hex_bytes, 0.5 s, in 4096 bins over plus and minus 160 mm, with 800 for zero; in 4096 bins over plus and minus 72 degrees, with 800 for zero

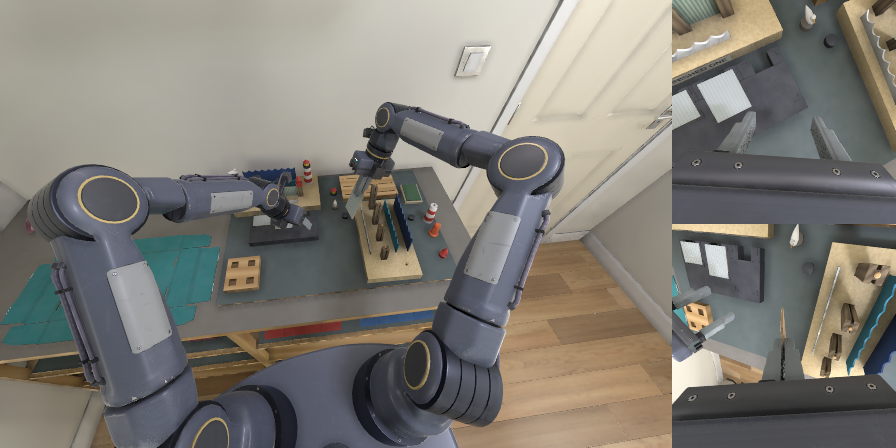R 68 534 535, -32 94 -16, 89 35 30, 2. L -121 633 499, 26 91 32, 90 -11 -42, 67. Base. Head -13 52. Camera 746, 0 79 61, 100 0 0

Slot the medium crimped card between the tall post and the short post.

928ACC51961188F95AFFB8D54549E891E61554D632800800800800800
